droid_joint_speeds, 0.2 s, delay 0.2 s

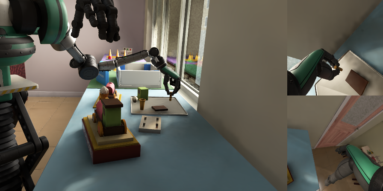R joints 112 17 -85 95 -107 91 -102, 484 52 1194, 0 0 -100, 100 0 0, 96, tips 15 -12 123, 21 106 124, 4 106 125, -13 107 122, -28 104 102. L joints -13 39 59 85 48 -72 -19, 281 716 912, 1 0 -100, -87 -49 -1, 5, tips 16 -35 124, 24 -54 125, 6 -54 126, -10 -41 61, -22 -40 54. Torso joints 315. Base. Camera 849 -245 1198, -59 76 -27, 78 62 5

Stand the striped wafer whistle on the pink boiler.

[0.00, 0.00, 0.00, -0.01, 0.00, 0.00, 0.00, 0.00, 0.000, 0.000, 0.000, 0.000, 0.000, 0.000, 0.000, 0.000, 0.000, 0.000, 0.000, 0.000, 0.000, 0.000, 0.000, -0.34, -0.36, 0.58, 0.64, 0.17, -0.39, -0.08, 1.00, -0.004, -0.009, -0.003, 0.000, 0.000, 0.000, 0.000, 0.000, 0.000, 0.000, -0.004, -0.010, 0.000, 0.000, 0.000, 0.000, 0.000, 0.000, 0.00]
